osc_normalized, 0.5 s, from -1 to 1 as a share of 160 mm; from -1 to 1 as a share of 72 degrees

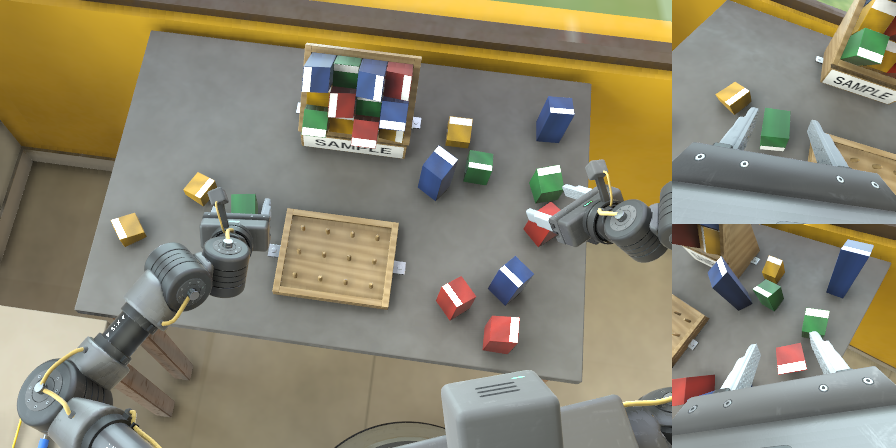R 492 -319 120, 60 23 -76, 36 -93 0, 70. L 625 195 82, 73 -21 -65, -27 -96 1, 70. Base. Camera 60 156 1366, 36 -8 -93, -23 -97 0

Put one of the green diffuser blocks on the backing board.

[0.000, 0.000, 0.000, 0.000, 0.000, 0.000, -0.27, 0.007, 0.029, -0.003, -0.001, -0.006, 0.039, -0.27, 0.000, 0.000, 0.000]
